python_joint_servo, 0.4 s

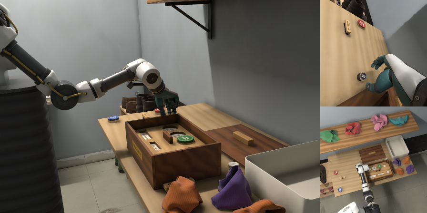R joints 34 0 75 18 -74 -48, 618 -186 82, 14 -15 -98, 71 70 0, 52, tips 15 14 125, 24 80 126, 6 81 125, -10 40 66, -22 39 60. Torso joints 378. Base. Camera 179 -1340 476, 32 91 -27, 94 -35 -6
arm.servo_j([0.597, 0.000, 1.315, 0.322, -1.299, -0.842])
arm.gripper.move(0.052)
arm.move_thumb(0.015, 0.014, 0.125)
arm.move_index(0.024, 0.080, 0.126)
arm.move_middle(0.006, 0.081, 0.125)
arm.move_ring(-0.010, 0.040, 0.066)
arm.move_little(-0.022, 0.039, 0.060)
torso.move(0.378)
base.move(0.000, 0.000, 0.000)

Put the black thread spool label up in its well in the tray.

arm.servo_j([0.584, 0.001, 1.246, 0.331, -1.220, -0.871])
arm.gripper.move(0.042)
arm.move_thumb(0.015, 0.017, 0.125)
arm.move_index(0.024, 0.076, 0.126)
arm.move_middle(0.006, 0.078, 0.125)
arm.move_ring(-0.009, 0.040, 0.066)
arm.move_little(-0.021, 0.039, 0.059)
